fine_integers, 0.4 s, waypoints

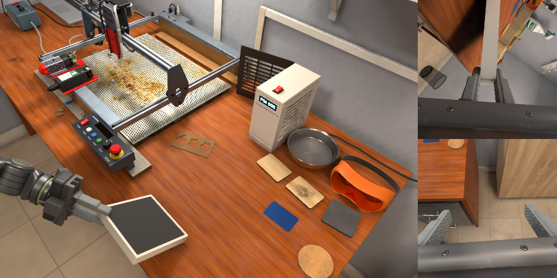R 517 -251 230, 52 51 -68, 73 -68 5, 110. L 243 221 88, 92 -23 -32, 38 37 85, 19. Camera 477 -111 704, -1 68 -73, 100 3 2
51675,-25083,22983,-24165,-10897,-10836,11000,24278,22093,8777,12070,15149,5782,1941

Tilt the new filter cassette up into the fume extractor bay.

51692,-25086,22965,-24166,-10909,-10842,11000,25368,23170,11151,11774,16166,4348,0
